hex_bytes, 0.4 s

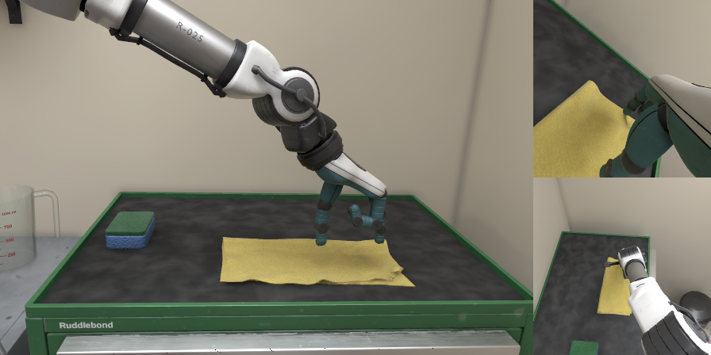R 136 265 610, 0 100 0, 99 0 15, 51, tips 15 3 125, 15 94 126, 6 43 74, -10 40 66. Camera 324, 1 28 96, 100 -3 0

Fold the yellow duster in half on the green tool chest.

83E8948557B47EDB7B9D680184E7FF80677E7F8800800800800800800
